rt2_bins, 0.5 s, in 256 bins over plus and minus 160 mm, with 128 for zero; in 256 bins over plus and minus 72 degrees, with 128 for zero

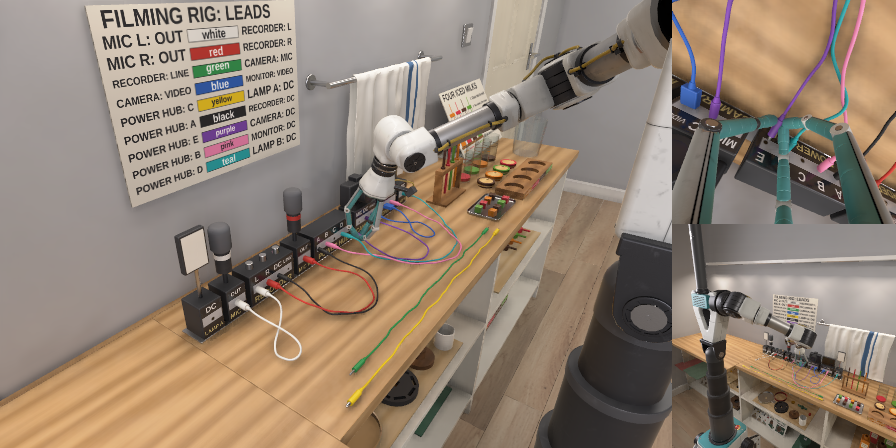R 599 -304 36, 31 0 -95, 1 100 0, 4, tips 0 -17 198, 4 1 199, -3 1 199. Base. Camera 48 555 600, 52 -72 -46, -81 -59 0

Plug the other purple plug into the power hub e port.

0 133 128 128 128 128 128 234 128 128 128 128 128 128 128 128 128 128 128 128
